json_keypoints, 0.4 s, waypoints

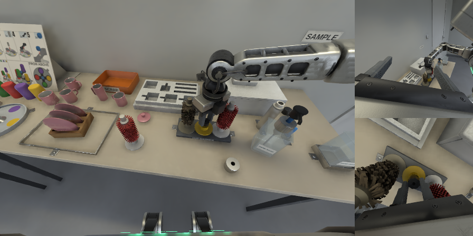R 413 -111 69, 0 0 -100, 53 -85 0, 31. L 299 281 498, 52 -85 -7, -81 -46 -37, 110. Base. Head -1 50. Camera 117 -1 434, 64 -1 -76, -2 -100 0
{"right": {"points": [412.3, -111.3, 188.9, 399.2, -89.7, 68.9, 426.4, -133.0, 69.0]}, "left": {"points": [236.4, 383.0, 506.1, 246.6, 250.8, 473.7, 351.3, 311.1, 521.7]}, "base": [0.0, 0.0, 0.000], "head": [-0.017, 0.871]}

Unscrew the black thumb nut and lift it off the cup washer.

{"right": {"points": [412.8, -111.0, 189.4, 392.3, -105.2, 69.4, 433.9, -116.1, 69.5]}, "left": {"points": [236.4, 383.4, 505.7, 246.5, 251.2, 473.3, 351.3, 311.4, 521.3]}, "base": [-0.1, -0.1, 0.000]}
